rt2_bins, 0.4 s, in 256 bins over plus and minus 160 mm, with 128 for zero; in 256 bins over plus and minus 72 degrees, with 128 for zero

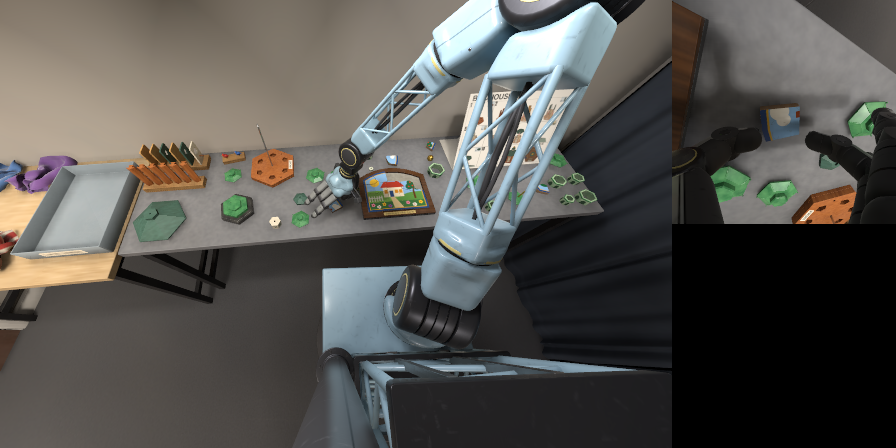R 495 188 47, 1 23 -97, -44 88 20, 48, tips 0 -37 160, 30 108 170, 0 34 162, -30 109 169. Base. Head -2 63. Camera 2 201 803, 46 -1 -89, -3 -100 0

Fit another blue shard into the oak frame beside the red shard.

0 127 130 127 122 137 76 172 128 128 128 128 134 123 128 128 128 128 134 123 128 128 128 128 128
